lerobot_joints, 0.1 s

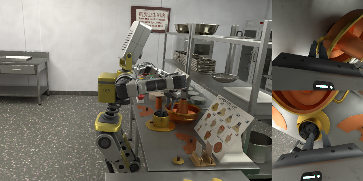R joints 102 7 -100 97 -75 72 41, 359 72 166, -6 15 -99, 71 -69 -14, 26. L joints 96 64 -120 71 -52 68 -1, 466 398 67, 1 -43 -90, 11 -90 42, 10. Torso joints 402. Base. Camera 110 -1441 690, 0 96 -27, 100 1 5
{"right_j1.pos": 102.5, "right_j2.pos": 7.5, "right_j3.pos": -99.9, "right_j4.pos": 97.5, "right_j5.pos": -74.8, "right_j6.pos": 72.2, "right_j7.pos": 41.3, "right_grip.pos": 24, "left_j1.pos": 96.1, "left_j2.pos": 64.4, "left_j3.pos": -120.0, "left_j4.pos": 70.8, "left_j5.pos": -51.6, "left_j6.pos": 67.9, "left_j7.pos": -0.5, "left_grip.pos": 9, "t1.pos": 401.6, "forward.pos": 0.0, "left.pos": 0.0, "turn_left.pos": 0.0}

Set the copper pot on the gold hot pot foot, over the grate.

{"right_j1.pos": 99.8, "right_j2.pos": 12.4, "right_j3.pos": -100.0, "right_j4.pos": 93.6, "right_j5.pos": -75.9, "right_j6.pos": 66.9, "right_j7.pos": 47.3, "right_grip.pos": 24, "left_j1.pos": 96.1, "left_j2.pos": 64.4, "left_j3.pos": -120.0, "left_j4.pos": 70.7, "left_j5.pos": -51.6, "left_j6.pos": 67.9, "left_j7.pos": -0.4, "left_grip.pos": 0, "t1.pos": 401.6, "forward.pos": -0.2, "left.pos": 0.0, "turn_left.pos": 0.0}
